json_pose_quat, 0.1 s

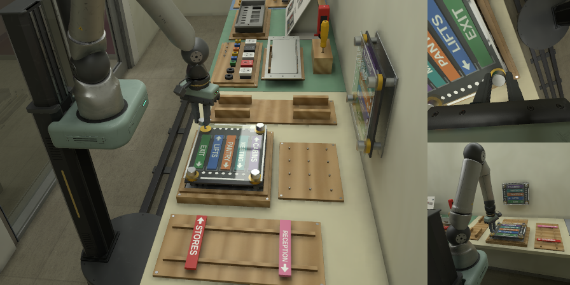R 375 -44 94, 0 0 -100, -94 34 0, 24. Base. Camera 608 -1093 786, -15 79 -59, 99 14 -7
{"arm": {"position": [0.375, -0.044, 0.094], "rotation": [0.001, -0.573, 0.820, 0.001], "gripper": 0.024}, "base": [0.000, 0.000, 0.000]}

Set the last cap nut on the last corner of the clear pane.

{"arm": {"position": [0.378, -0.036, 0.088], "rotation": [0.000, -0.574, 0.819, 0.001], "gripper": 0.000}}
